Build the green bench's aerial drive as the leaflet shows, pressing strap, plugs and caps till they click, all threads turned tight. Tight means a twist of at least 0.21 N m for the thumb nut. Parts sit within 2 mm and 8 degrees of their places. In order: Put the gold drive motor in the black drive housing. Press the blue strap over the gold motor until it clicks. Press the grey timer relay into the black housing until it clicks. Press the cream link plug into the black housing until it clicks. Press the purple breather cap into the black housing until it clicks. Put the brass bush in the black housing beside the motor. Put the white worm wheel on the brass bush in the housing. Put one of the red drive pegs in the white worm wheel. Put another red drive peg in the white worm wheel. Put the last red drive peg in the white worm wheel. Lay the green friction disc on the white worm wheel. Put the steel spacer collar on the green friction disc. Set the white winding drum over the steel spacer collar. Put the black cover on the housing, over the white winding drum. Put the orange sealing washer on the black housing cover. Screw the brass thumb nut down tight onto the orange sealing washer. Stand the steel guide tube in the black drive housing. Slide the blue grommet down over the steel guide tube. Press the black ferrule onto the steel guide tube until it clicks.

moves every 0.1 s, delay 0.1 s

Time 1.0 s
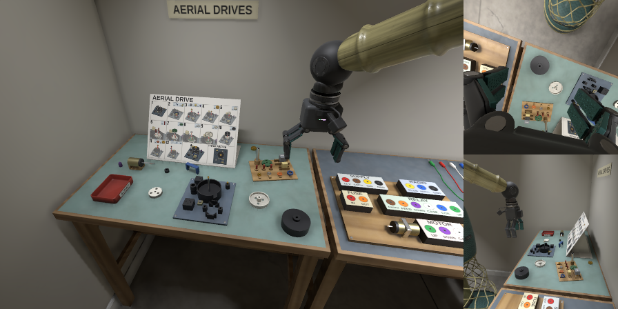C535 R550587372500600501401500512112e612480281 E507535

hold
Re508506502
R499500500e520516506
Re528523509
Re529526510
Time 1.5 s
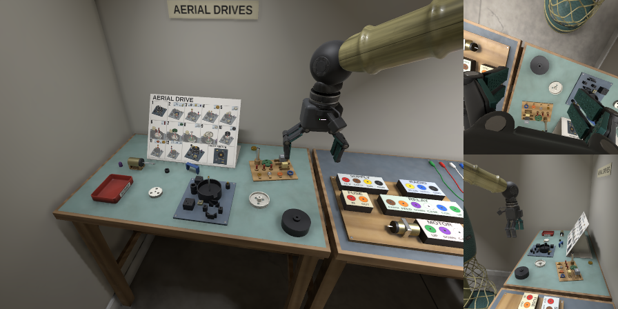C535 R550587372500600501401500512112e616483282 E507535

Re528527510
Re526528511
Re525528511
Re523529511
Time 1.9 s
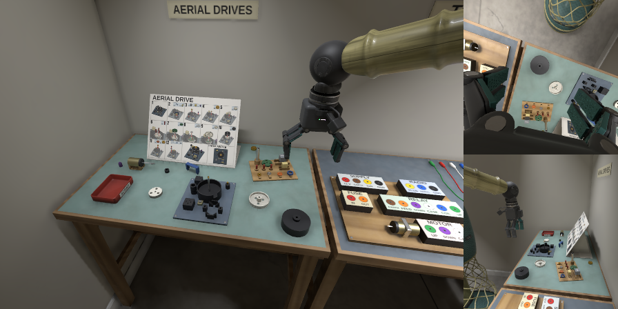C535 R550587372500600501401500512112e627494286 E507535

Re519527510
hold
hold
hold
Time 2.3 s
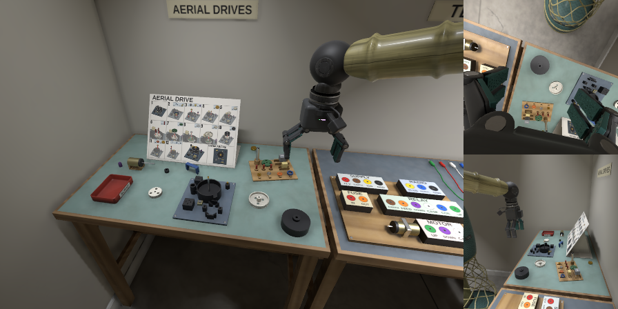C535 R550587372500600501401500512112e635504290 E507535

hold
B503500507
B508500519
B513500534
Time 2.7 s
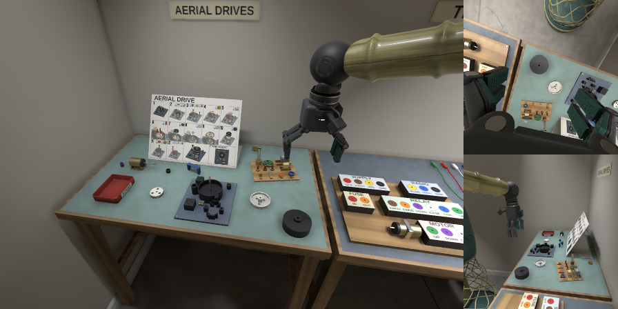C535 R550587372500600501401500512112e635504289 E507535

R497501502 B518501547
B522501558
R498500501 B526502566
B528502572
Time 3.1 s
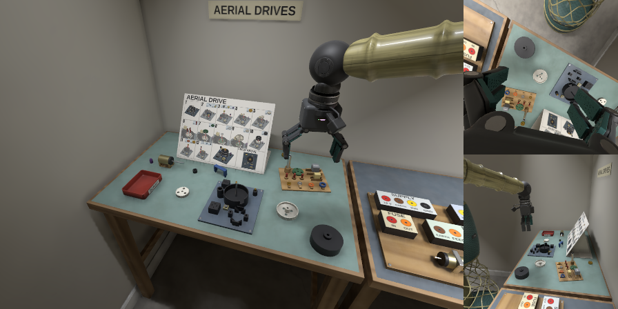C535 R549587372500600501401500512112e636504285 E507535

B529502572
B529502571
R499499499 B527502568
B524502560
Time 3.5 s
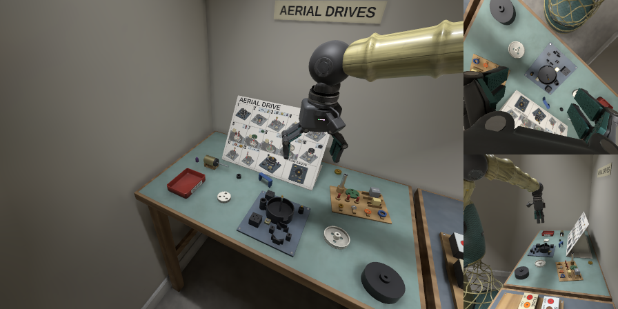C535 R549587372500600501401500512112e636504285 E507535

B520501550
B515501537
B509501524
R501499498
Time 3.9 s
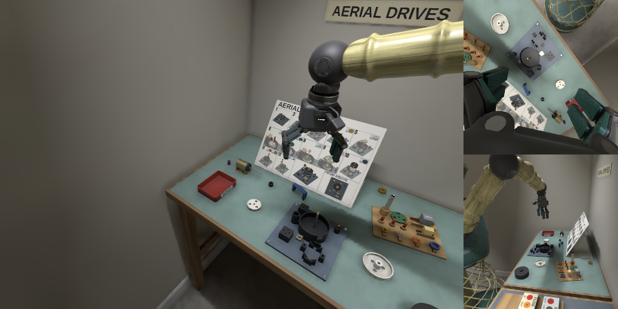C535 R549587372500600500401500512112e635504288 E507535

R502499498
hold
hold
hold
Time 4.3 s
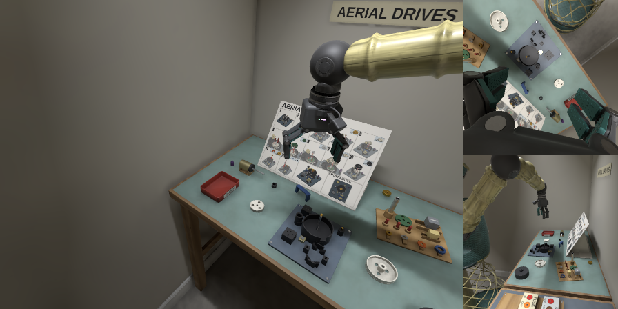C535 R550587372500600501401500512112e634504290 E507535

hold
hold
hold
hold
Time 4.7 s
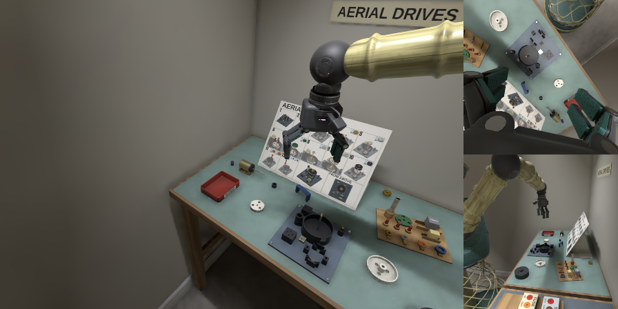C535 R550587372500600501401500512112e635504290 E507535

E497500
E479503
E449507
E417512
E396514
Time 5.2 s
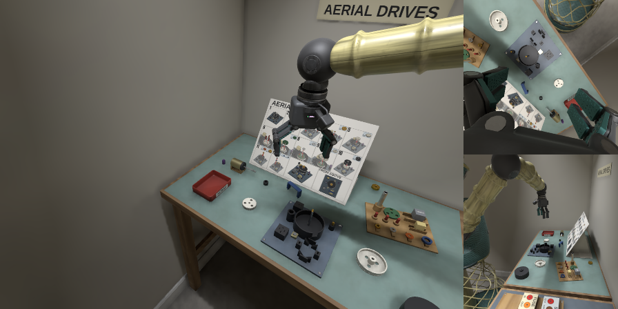C536 R539587375500600501400500505112e629504300 E502535

E394514
E413512
E446508
hold
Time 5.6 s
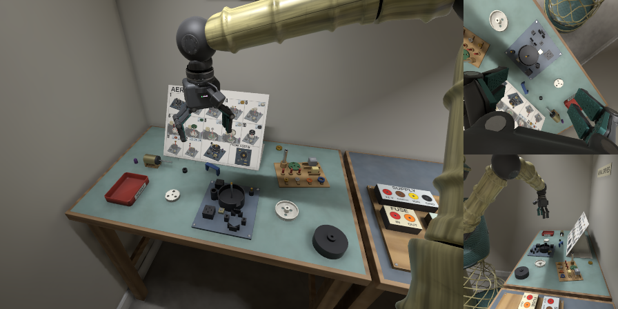C539 R473585379500600501407500463112e587502349 E478539

hold
hold
hold
hold
hold
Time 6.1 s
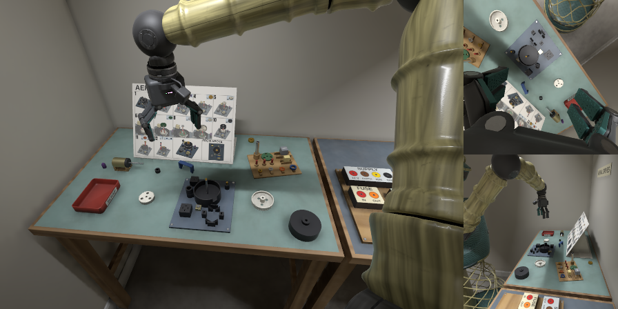C540 R459585377500600501411500454112e575502356 E473539

R495503502500498500460
R489507506500496500460
R478513512500492500460
R469518518500488500460e468512516
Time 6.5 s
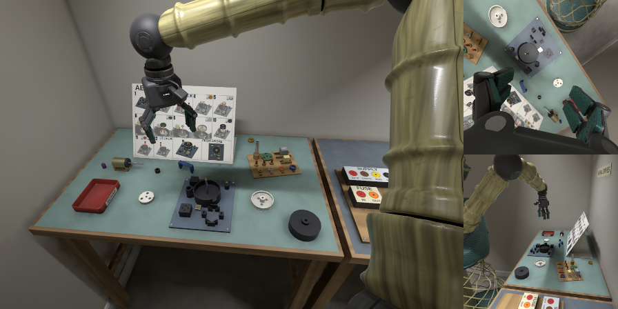C540 R456587379500600500413500451086e573503358 E472539

R461524522500484500479e460518520
R457527525500483500500e456521521
R456528526501482500500e454522519
R455527525501482501500e455524517
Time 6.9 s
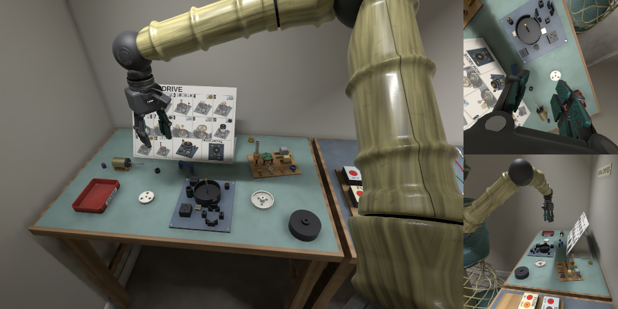C540 R440597388501600500427500432052e556509365 E472539

R455527525501482501500e455526515
R455528526500482501500e454528513
R455528526500482501500e454529511
R456527525501482501500e455530509
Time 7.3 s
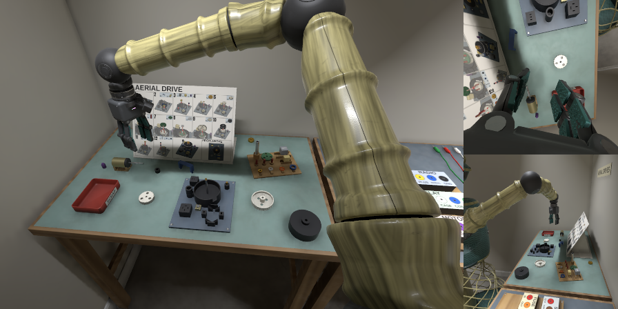C540 R420609399500600499448499415052e536520372 E472539

R456527525501482501500e454532507
R457526524501483501500e455533504
R461524522501485501500e458530501
R466521519501487501500e463527499
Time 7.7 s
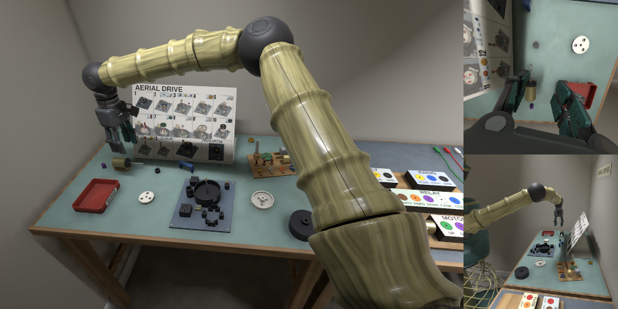C540 R402621410501600499471499404052e516534375 E472539

R473516516501489501500e470522498
R479512512501491501500e477518498
R486507509502494501500e484512499
R492505505501497500500
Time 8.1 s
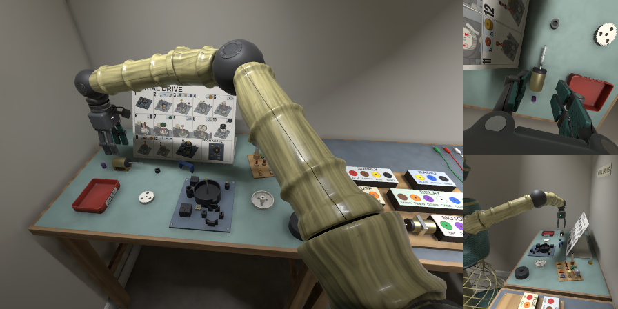C540 R391627416500600499486499401052e502545375 E472539

R496501502501499500500
hold
hold
hold
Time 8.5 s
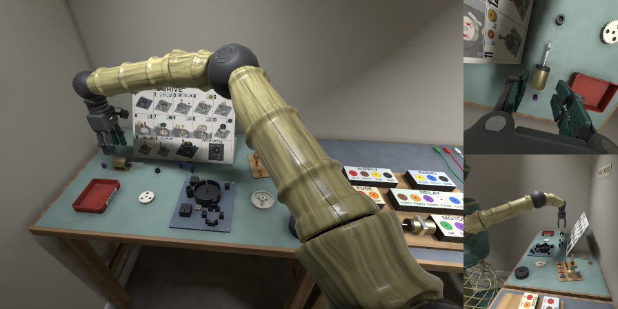C540 R390628417500600500488500401052e499547374 E473539

R500506500500499500500
R499514500
R499523500500498500500
R499528500
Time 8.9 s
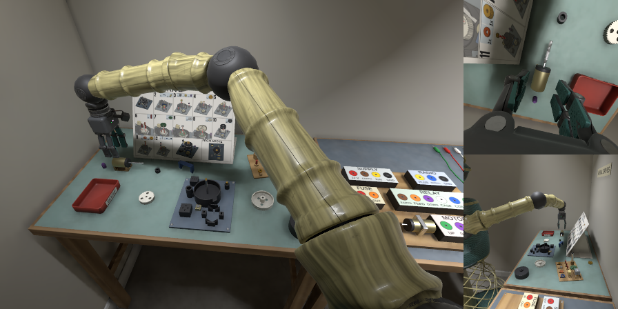C540 R390632417500600500489500401052e499548375 E472539

R500528500
R499523500500499501500e499514503
R500516500e500511503
R500510500e500508502
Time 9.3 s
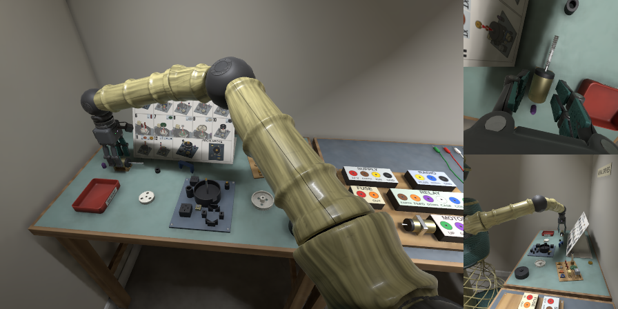C540 R389644417500600500491500400052e498554375 E473539

R500504499
R500502499
hold
R500500500500500500474
hold
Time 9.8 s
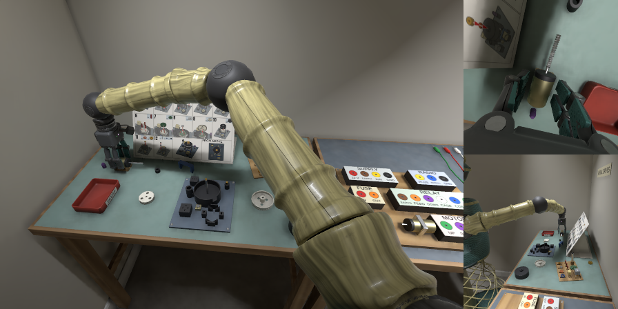C540 R389645418500600500491500400052e498556376 E472539

hold
hold
hold
hold
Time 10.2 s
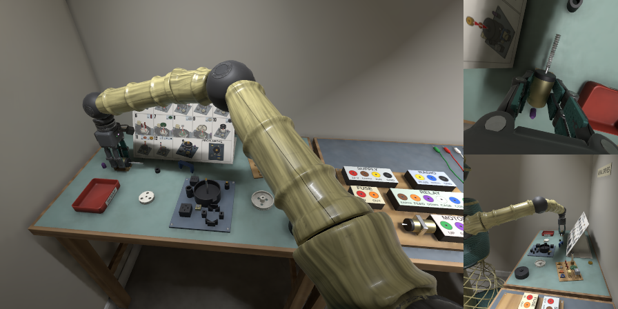C540 R389645418500600500491500400037e498556376 E472539

R500493500
R501485499
R505475496500498500500
R512469492500494500500
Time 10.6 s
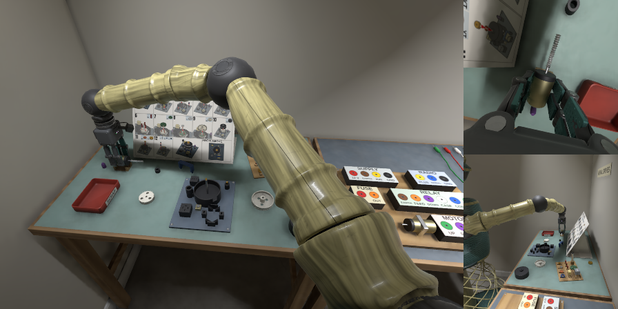C540 R390642417500600500491500400037e499554376 E472539

R525473484500488500500e532478506
R538483476500482500500e546480509
R547490471499478499500e553482509
R549491469499477499500e554484507
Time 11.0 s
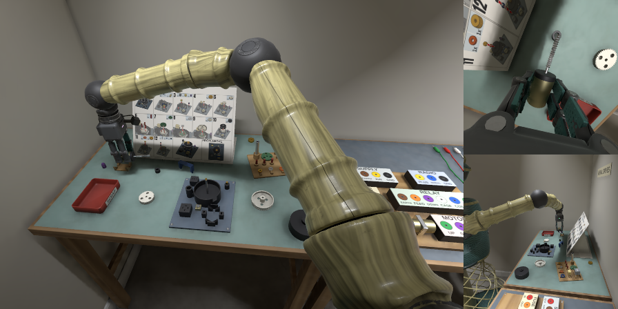C540 R402633409499600501512501401037e512545378 E473539

R549491468499477499500e554486505
R550492468499476499500e553489503
R550491468499476500500e553491501
R550492468499476500500e552493499
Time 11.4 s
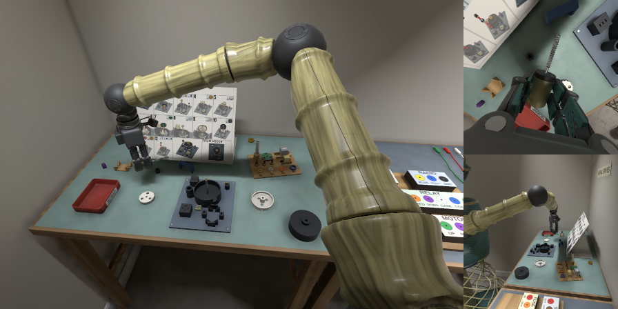C540 R423630396500600501546501411037e535538380 E473539

R550491468499476499500e551494497
R550491467499476499500e550496495
R549491468499476499500e550496493
R550491468499476499500e550499492
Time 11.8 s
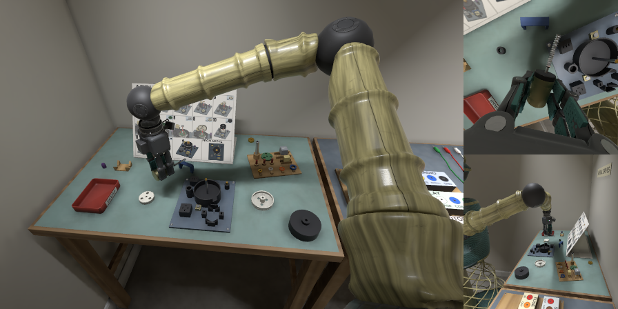C540 R444626382499600501574501432037e558535378 E473539

R549491468499476499500e550500490
R549492468499476499500e551504489
R549493468499476499500e550506487
R548495469499477499500e549508486
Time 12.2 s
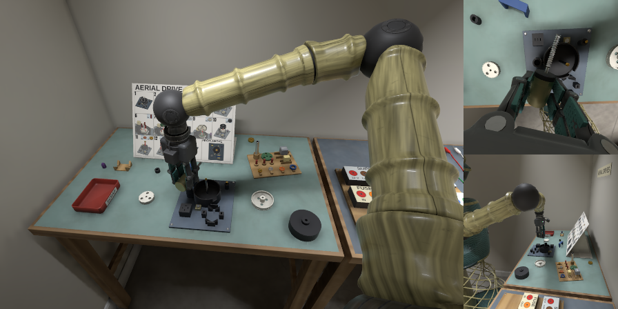C540 R465623369499600501593501462037e580536374 E472539

R541505474499481499500
R531516480500485500500
R519524487500490499500
R510523493499495499500
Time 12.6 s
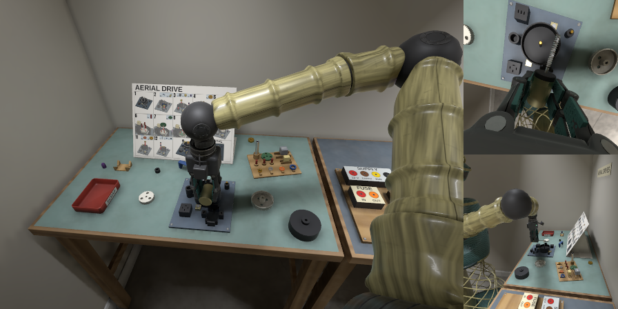C540 R481627358499600501599501488037e597540369 E473539

R503517497
R500510499e500507503
R500504499
hold
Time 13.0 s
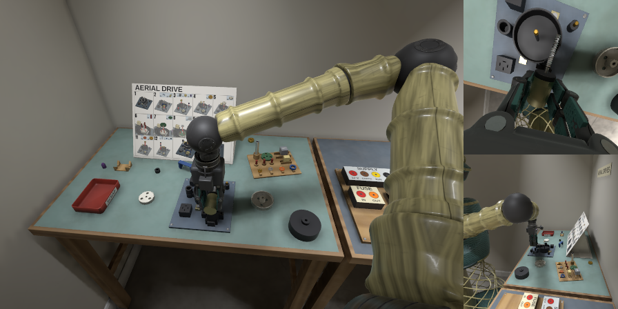C540 R483634357500600500600500490037e598544370 E472539

hold
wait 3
R499498500
hold
hold
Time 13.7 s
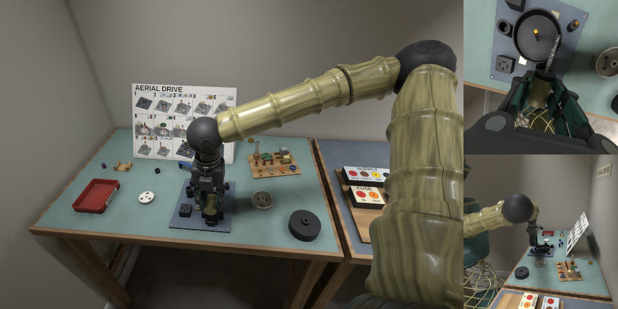C540 R483634357500600500599500490037e598544370 E472539

hold
R500506500
R500512500
R500515500
R500514500
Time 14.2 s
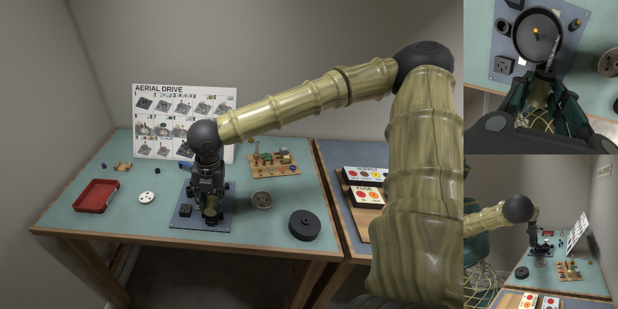C540 R483637358500600500599500490037e597545371 E472539

R499512500
R499509499
R500508499501500500500e500507502
R500506499e500508502
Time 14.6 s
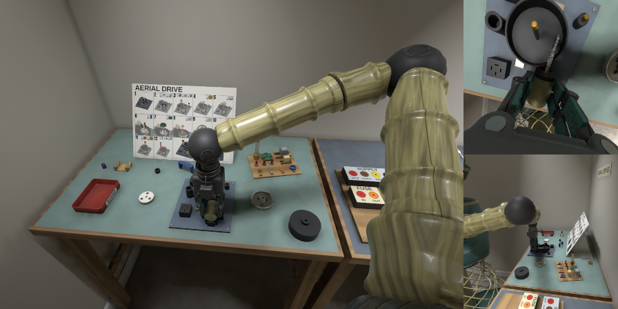C540 R482642358500600500599500490037e596547372 E472539

R500503500e500503501
Re500499500
hold
hold
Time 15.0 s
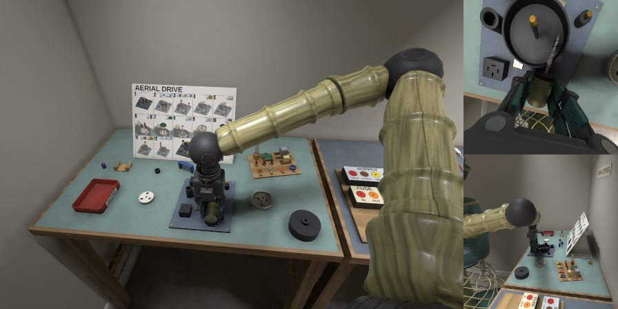C540 R483644358500600500600500490037e596549372 E472539

R500501500500500500510
R500501500500500500508
hold
hold
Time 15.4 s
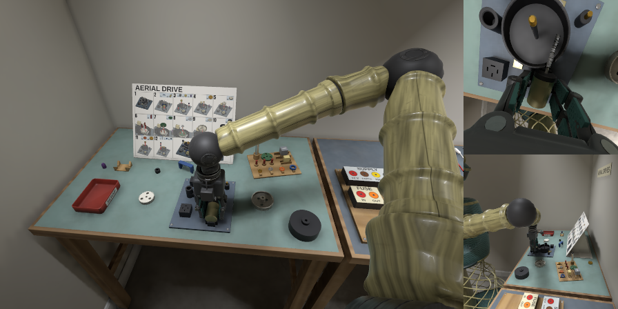C540 R483644358500600500600500490045e596549372 E472539

R499496499
R499490499
R497481501
R494473503500501500500
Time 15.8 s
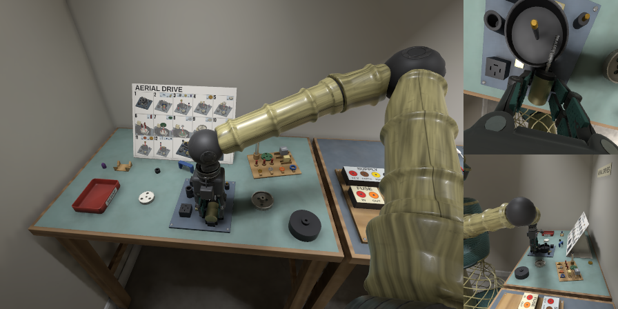C540 R483642358500600500600500490045e596548372 E473539

R483475508500503500531
R468487515500505500500e471491509
R456498524500507500500e458496514
R452504530500509500500e452498515
